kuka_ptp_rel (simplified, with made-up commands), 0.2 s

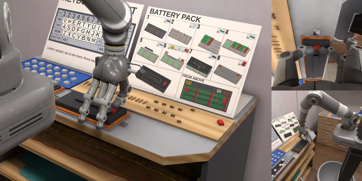R joints -46 58 -47 114 50 53 125, 516 57 40, -8 0 -100, -100 2 8, 13, tips 0 -20 158, 30 94 176, 0 17 160, -30 101 174. Torso joints 829. Base. Camera -289 -550 589, 76 49 -43, 55 -83 2

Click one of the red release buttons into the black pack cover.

GRIP(13.2)
SET_thumb({thumb_x 0.0, thumb_y -5.0, thumb_z 1.8})
SET_middle({middle_x 0.0, middle_y 6.6, middle_z 3.2})
